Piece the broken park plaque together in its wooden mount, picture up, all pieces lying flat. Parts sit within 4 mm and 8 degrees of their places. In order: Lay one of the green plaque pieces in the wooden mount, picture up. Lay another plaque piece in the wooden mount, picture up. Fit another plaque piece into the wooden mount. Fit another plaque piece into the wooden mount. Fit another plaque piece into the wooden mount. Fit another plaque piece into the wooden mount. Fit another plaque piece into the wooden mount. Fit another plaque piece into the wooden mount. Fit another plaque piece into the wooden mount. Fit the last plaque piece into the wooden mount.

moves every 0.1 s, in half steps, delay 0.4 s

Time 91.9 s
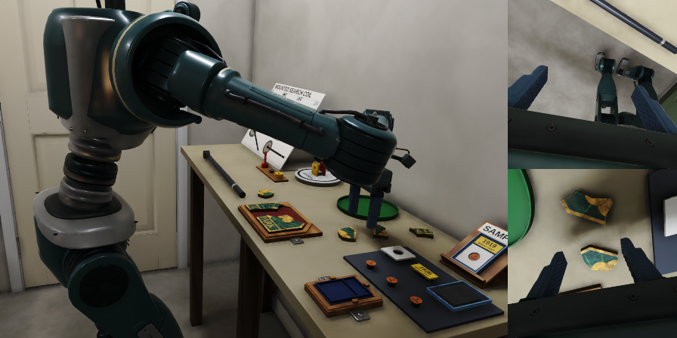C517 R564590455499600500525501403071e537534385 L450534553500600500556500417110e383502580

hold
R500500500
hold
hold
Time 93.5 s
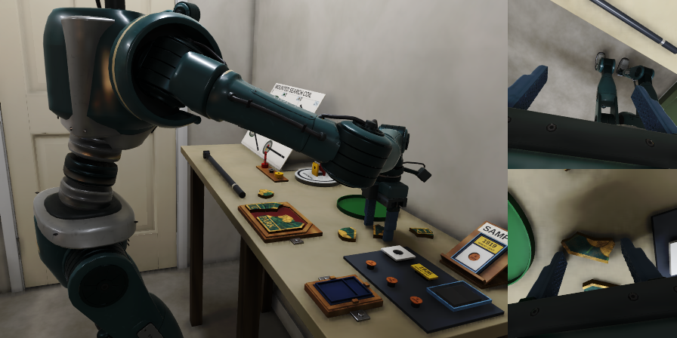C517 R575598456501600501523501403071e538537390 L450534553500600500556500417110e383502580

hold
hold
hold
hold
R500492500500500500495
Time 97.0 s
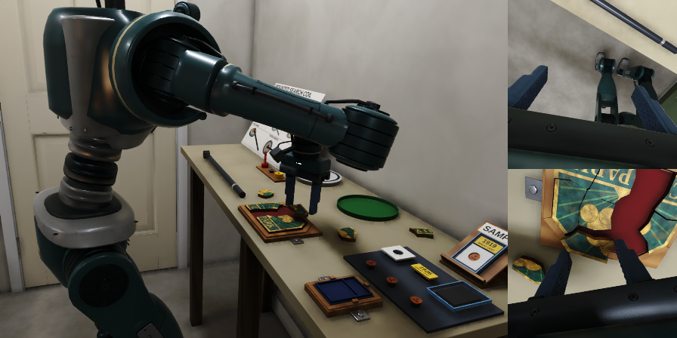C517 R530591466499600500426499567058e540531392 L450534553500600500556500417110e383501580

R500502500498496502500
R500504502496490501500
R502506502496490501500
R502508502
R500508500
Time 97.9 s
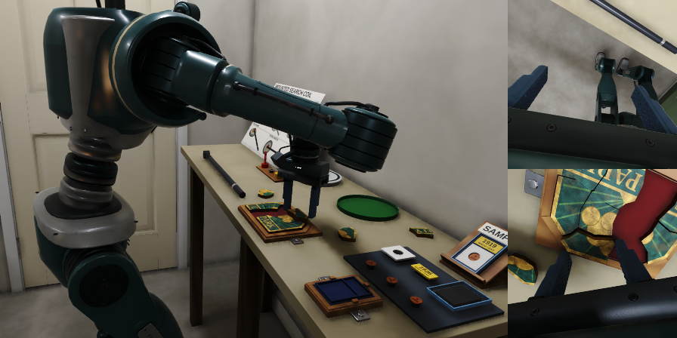C517 R530593467499600498421500561058e540532393 L450534553500600500556500417110e383501580

R501502496
R503500495
R501500496
R500502498
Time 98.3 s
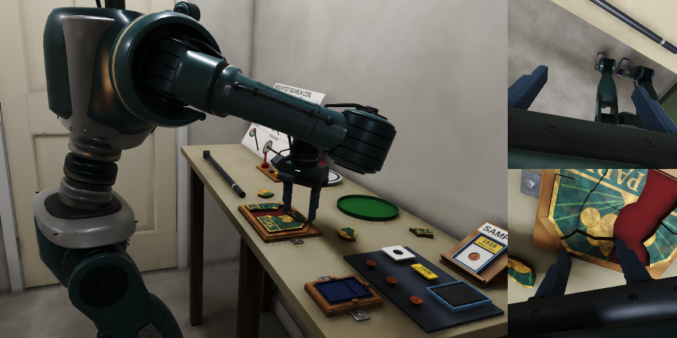C517 R530595467499600498421500561058e540533394 L450534553500600500556500417110e383501580

hold
hold
R500500500
R500500498
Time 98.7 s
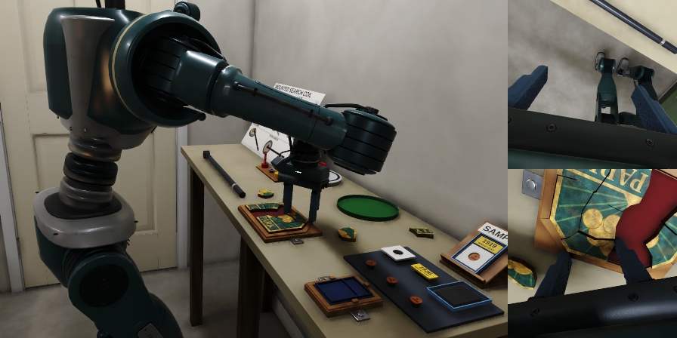C517 R530595466499600498421500561058e539533393 L450534553500600500556500417110e383501580

hold
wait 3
R502500498500500500509
hold
hold
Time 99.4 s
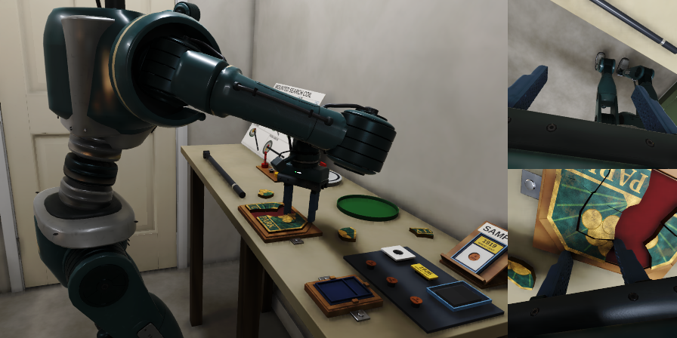C517 R530596466499600498420500561055e539533393 L450534554500600500556500417110e383501580

hold
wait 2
R500486500
R500476500500502500500
R503476496500512500500
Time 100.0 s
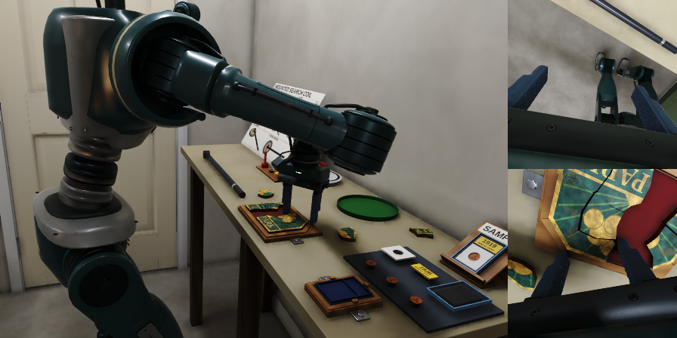C517 R530596466499600498420500561064e539533393 L450534553500600500556500417110e383501580

R509484494500526500488
R518492491500548500500
R523498486500568500500
R528500483500586500500
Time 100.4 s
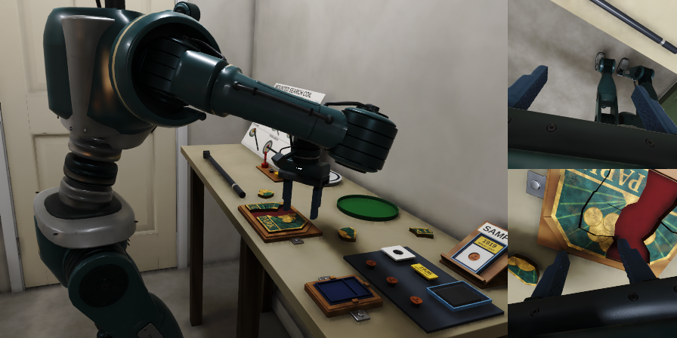C517 R530593466499600498421500562064e540532392 L450534553500600500556500417110e383501580

R532500482500594500500
R533500480500598500500
R533500480500600498500
R533500480498600498500
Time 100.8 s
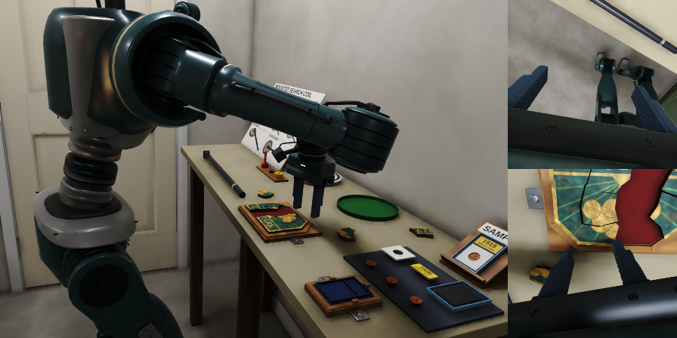C517 R534591464498600499450500587052e539531390 L450534553500600500556500417110e383501580

R535500480498600500500
R535500480500600500500
R535500478500600498500
R535500478500600498500e495492485
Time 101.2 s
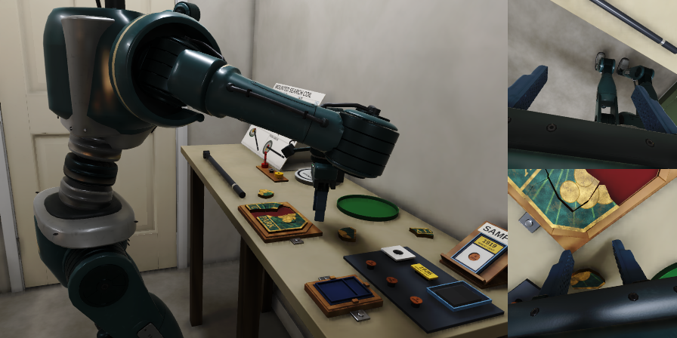C517 R540591460498600500510500599052e537531385 L450534553500600500556500417110e383501580

R533500480500598498500
R532500482498594498500
R528502483498586500500
R523502486500568500500
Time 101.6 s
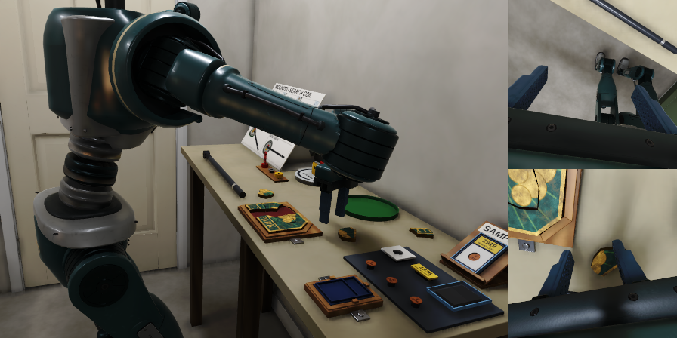C517 R548591455499600501579501561052e536532382 L450534553500600500556500417110e383501580

R515502489500548500500
R509504494500528500500
R504504499
R500504500
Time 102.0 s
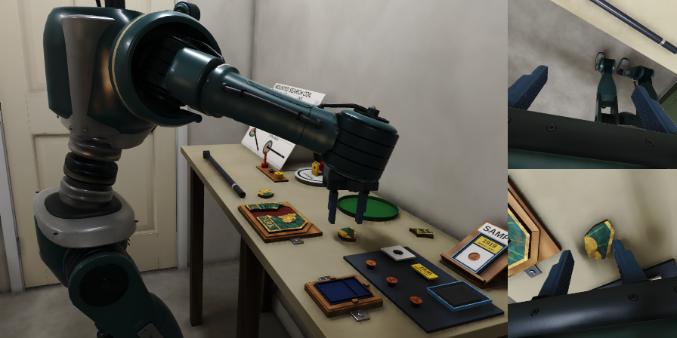C517 R554591452499600500600501501052e535531380 L450534553500600500556500417110e383501580

R500502500500500498500
hold
R500500500500500500500
hold
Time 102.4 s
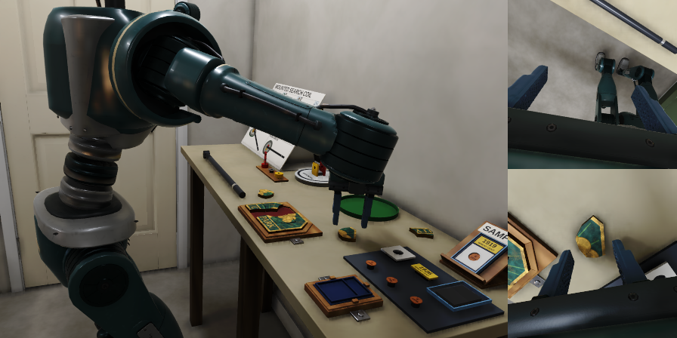C517 R556592451499600501599501484052e535531379 L450534553500600500556500417110e383501580

R498506500
R498514500
R498522500498498500500
R500524500
R500520500
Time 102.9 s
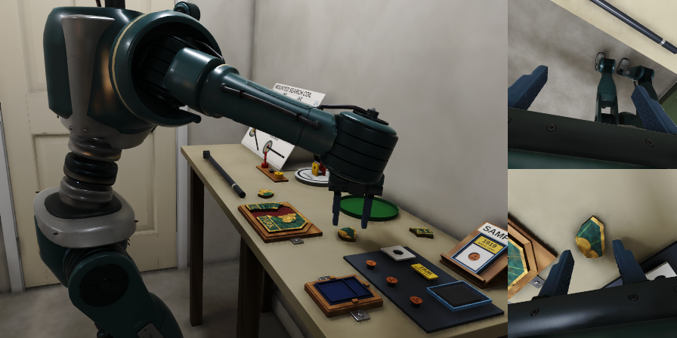C517 R556592451500600501599500484052e535531379 L450534553500600500556500417110e383501580

R500516500
hold
hold
R500500500
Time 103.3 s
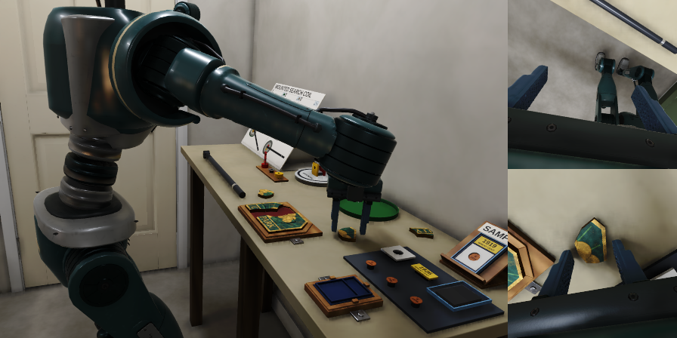C517 R556596451500600500599500484052e534533379 L450534553500600500556500417110e383501580

hold
R500500500500500500482
hold
hold
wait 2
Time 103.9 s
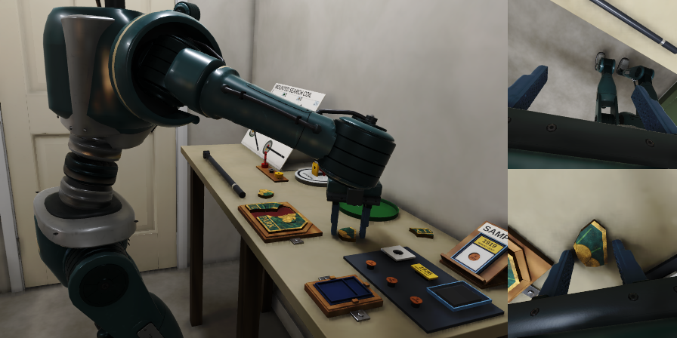C517 R556598451500600500599500484052e534533379 L450534553500600500556500417110e383501580

hold
R500498500500500500493
R500486500500500500504
R498472502
R487458512500494500500
R471456523500484500500
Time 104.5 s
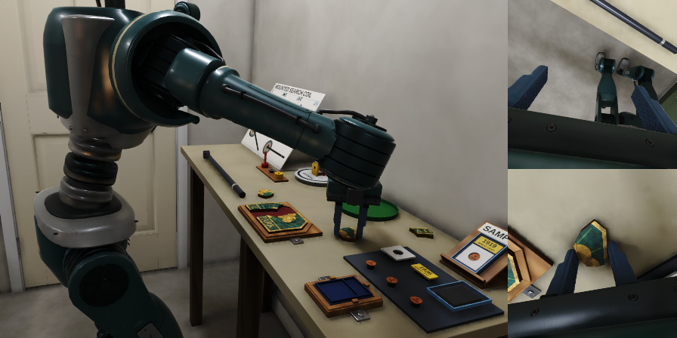C517 R556598451500600500599500484039e534533379 L450534553500600500556500417110e383501580

R447470542500470500500
R425488558500458502500
R408498571500450502500
R403500576500446502500
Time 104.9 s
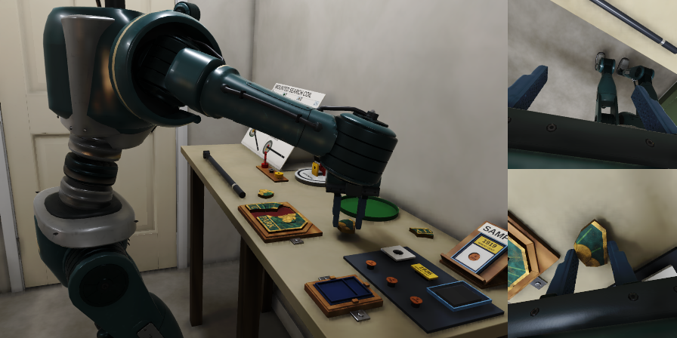C517 R554592452500600500599500487039e535532379 L450534553500600500556500417110e383501580

R410502570502452502500e514516572
R428504555502460502500
R454508536502474500500
R474512519500486500500
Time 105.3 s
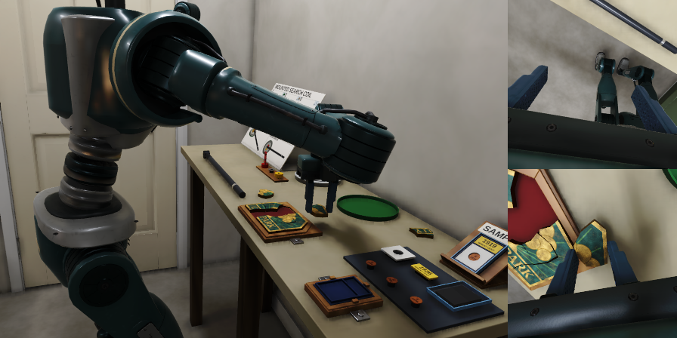C517 R538589464500600499598501519039e537534388 L450534553500600500556500417110e383501580

R488510508
hold
hold
hold
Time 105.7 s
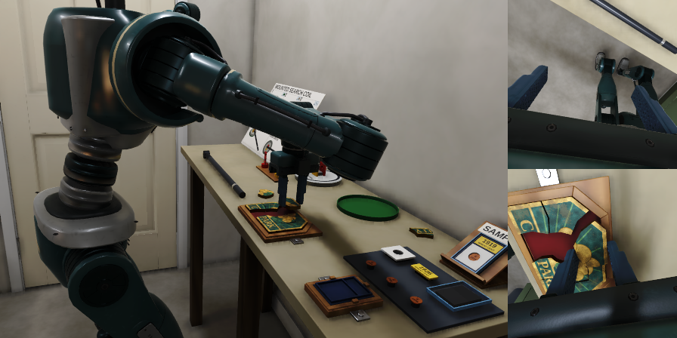C517 R525591474499600500591501542039e539537400 L450534553500600500556500417110e383501580

R502502500
R502504498498498498500
R500508498
R500508500
R500508500
R500508500
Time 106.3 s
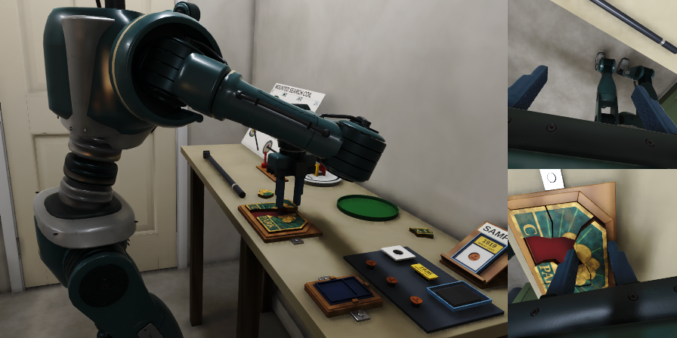C517 R524592475499600499590501543039e539538402 L450534553500600500556500417110e383501580

R500508500
R500508500
hold
R500502500
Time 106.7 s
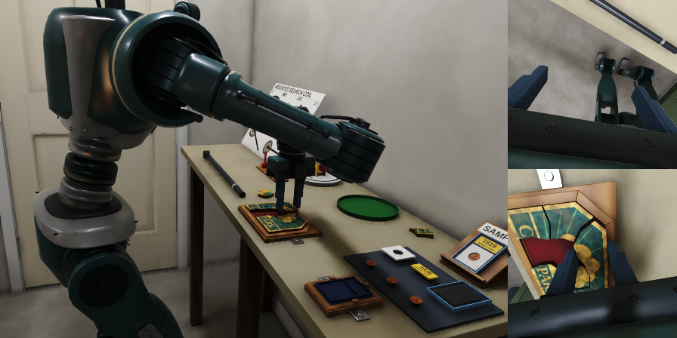C517 R524594475500600499590501544039e539539402 L450534553500600500556500417110e383501580

hold
R500502500
hold
hold
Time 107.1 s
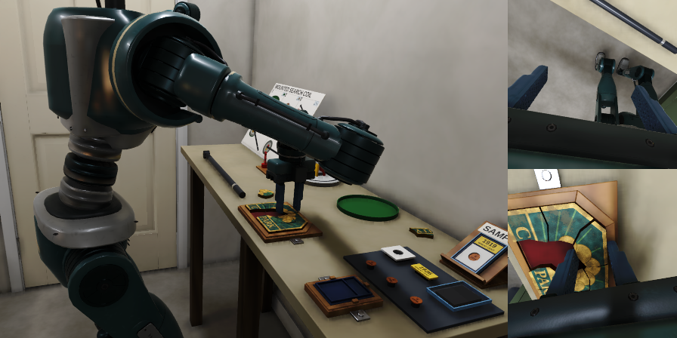C517 R524595475500600499590501544039e539540402 L450534553500600500556500417110e383501580

R500502500498500500510
R500502500498500500505
hold
hold
hold
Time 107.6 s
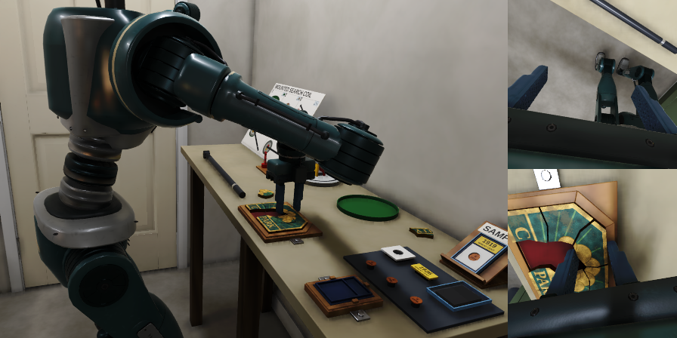C517 R524595475500600499590500544039e539540402 L450534553500600500556500417110e383501580

hold
R500486500
R499474504500498500500
R494474517502492500500
R488482538502482500516
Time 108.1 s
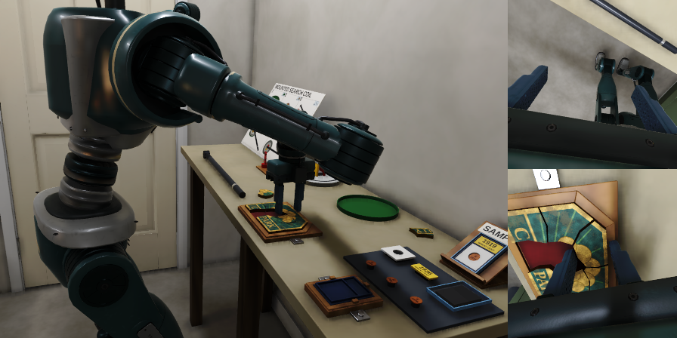C517 R524596475500600498590501544044e539540402 L450534553500600500556500417110e383501580

R478492567500470500500
R469496594500458500500
R463500613502450500500
R462500617502446500500
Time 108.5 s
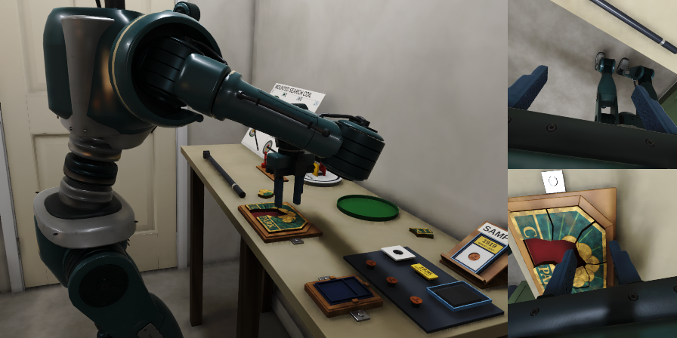C517 R523591477500600499588500548044e539538404 L450534553500600500556500417110e383501580

R465502601502454500500
R474502578502464500500
R485506546502478500500
R493508523500490500500
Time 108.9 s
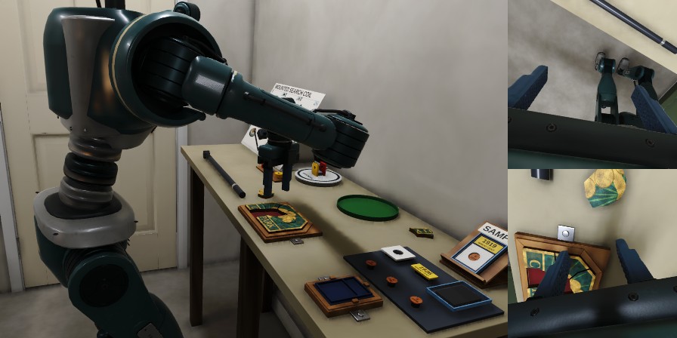C517 R518591494500600499572500569060e539539422 L450534553500600500556500417110e383501580

hold
hold
R500500500502500500500
hold
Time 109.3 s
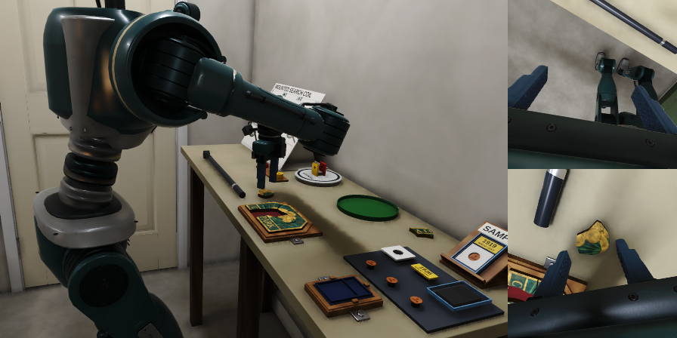C517 R512591511500600500551500586060e534538439 L450534553500600500556500417110e383501580

hold
R498508498
R498516498
R498522498
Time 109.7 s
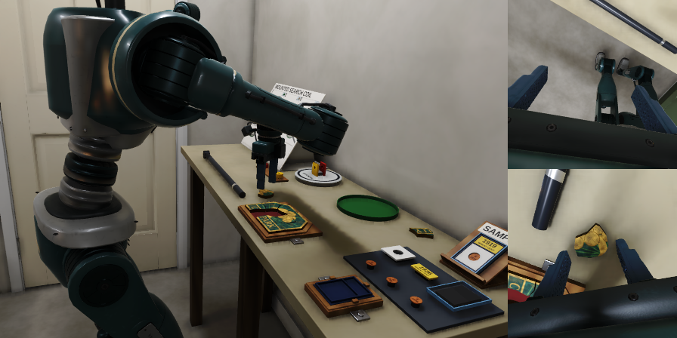C517 R512592512500600500550500586060e534538440 L450534553500600500556500417110e383501580

R498522498
R498520498
R500516500
hold
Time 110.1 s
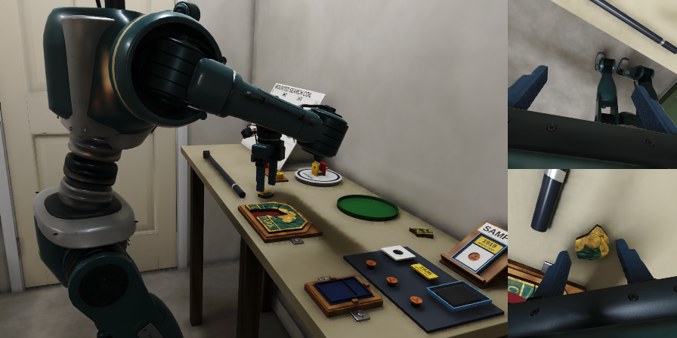C517 R512594511500600500550500586060e534539440 L450534553500600500556500417110e383501580

R500504500
hold
hold
R500500500500500500482
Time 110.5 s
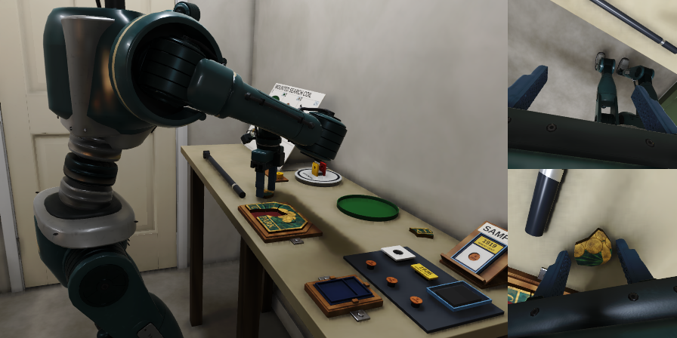C517 R512598511500600500550500586060e533541439 L450534553500600500556500417110e383501580

hold
hold
hold
R500496500
R500484500500500500493
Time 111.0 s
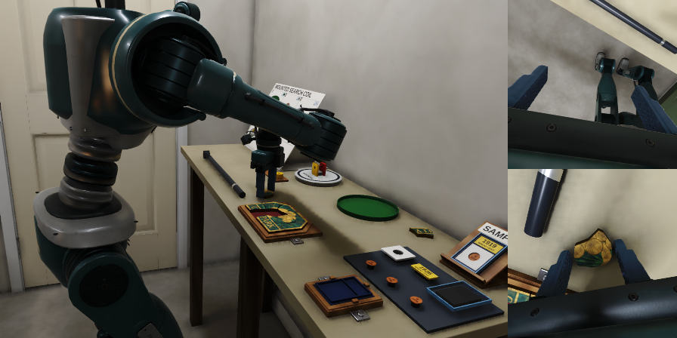C517 R512598511500600500550500586051e533541439 L450534553500600500556500417110e383501580

R500468500500502500504
R500458492500516500500
R502456480500532500500
R503472464500558500500
R506490452500578500500
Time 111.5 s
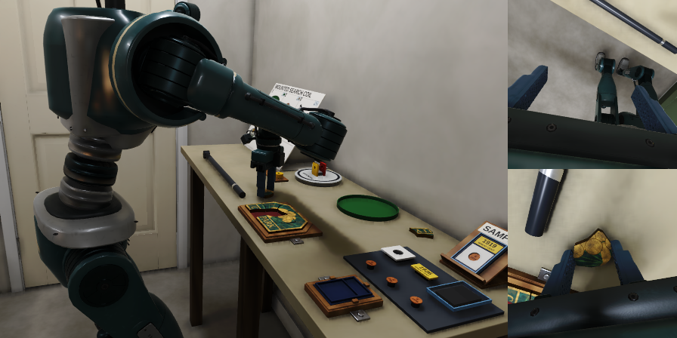C517 R512597511500600500550500586048e533540439 L450534553500600500556500417110e383501580

R506500442500594500500
R506500438500602500500
R505500436500606500500
R505500436500608500500
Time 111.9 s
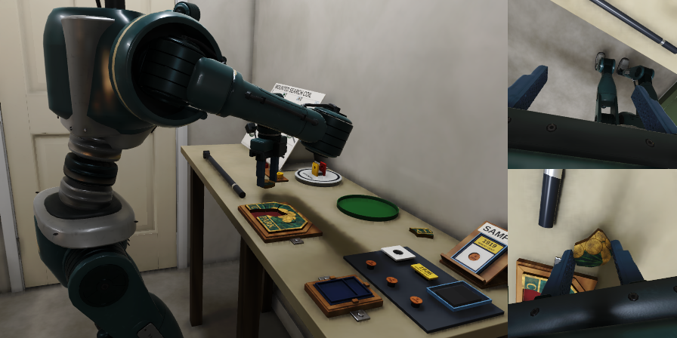C517 R512589507500600500569500573048e536538436 L450534553500600500556500417110e383501580

R505500434498608500500
R505500434500608502500
R507500436500606500500
R506500438500604500500
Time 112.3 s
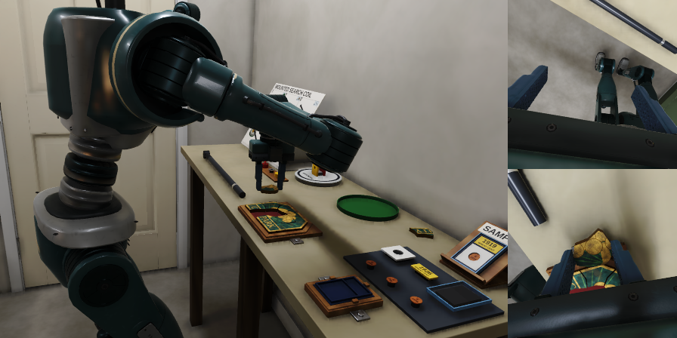C517 R513589496500600500598500520048e537542424 L450534553500600500556500417110e383501580

R505500444498592500500e499496445
R503504454498576502500e499492453
R502510472500550500500e496498469
R501516484500528500500
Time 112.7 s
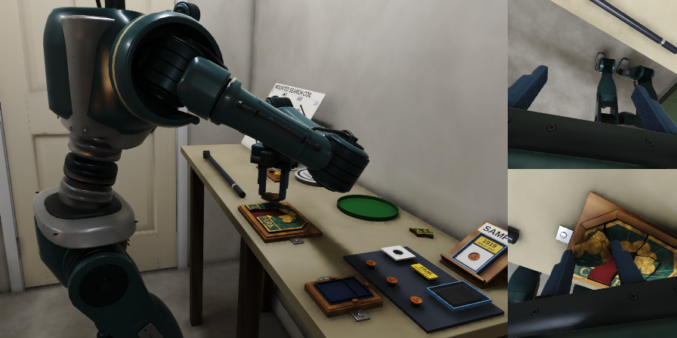C517 R515589481500600500579500438048e536547410 L450534553500600500556500417110e383501580

R499510494500512500500
hold
hold
hold
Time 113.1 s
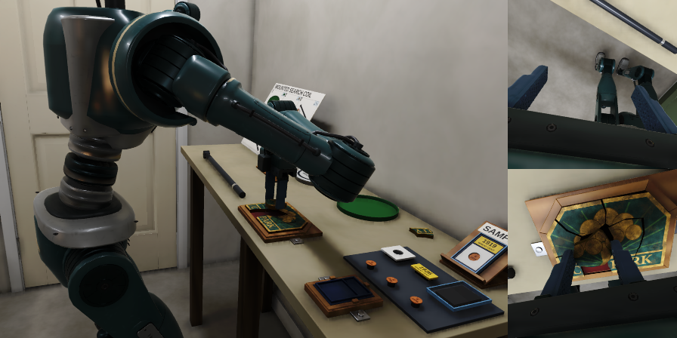C517 R515590472500600500538500407048e535546400 L450534553500600500556500417110e383501580

R502502500
R502504498
R500508498
R500508498
R500506500
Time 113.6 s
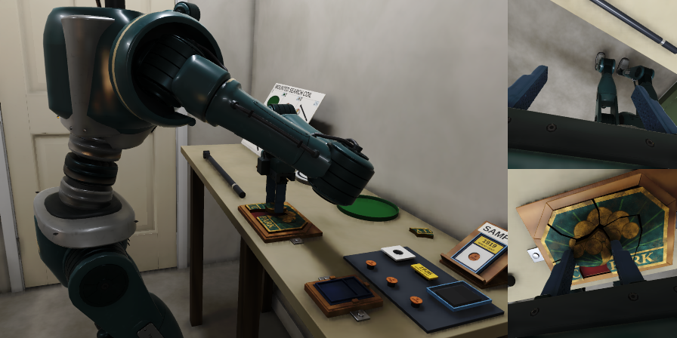C517 R515592471500600500530500405048e535547399 L450534553500600500556500417110e383501580

R500506500
R500506500
R500500500
R500502500
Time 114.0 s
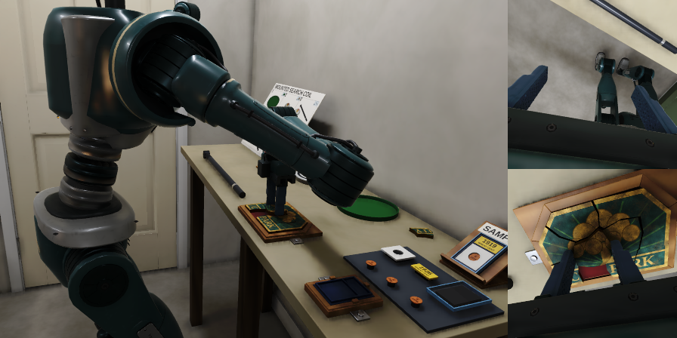C517 R516593471500600500530500405048e535547398 L450534553500600500556500417110e383501580

hold
hold
hold
hold
R500502500500500500510
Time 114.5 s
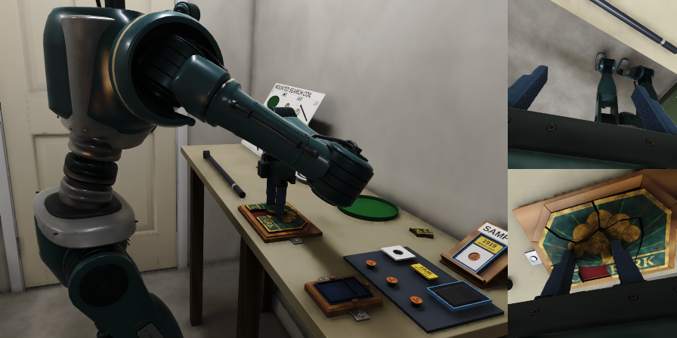C517 R516594471500600500530500405048e535548398 L450534553500600500556500417110e383501580

R498502500500500500505
hold
hold
hold
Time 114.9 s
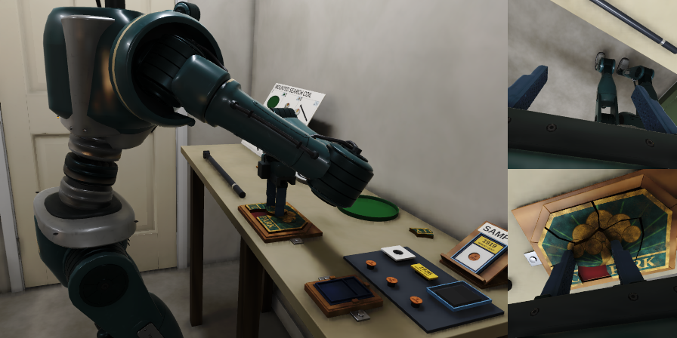C517 R516594471500600500530500405048e534548398 L450534553500600500556500417110e383501580

hold
R502486500
R508474500500496500500
R525472497500488500500
R549482491500478500500
R580490486500466500500
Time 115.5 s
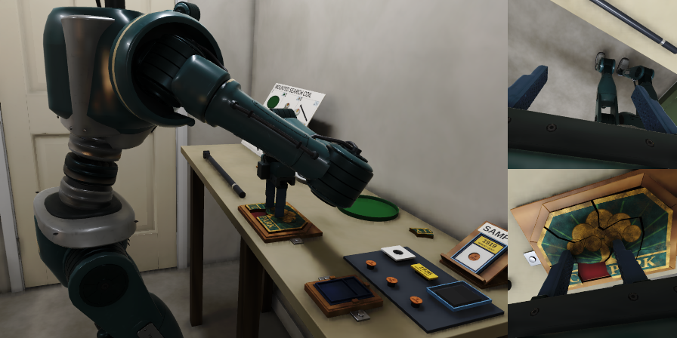C517 R515594470500600500530500405053e534548398 L450534553500600500556500417110e383501580

R608498481500454500500
R625500478500446500500
R633500476500442500500
R635500476500440500500
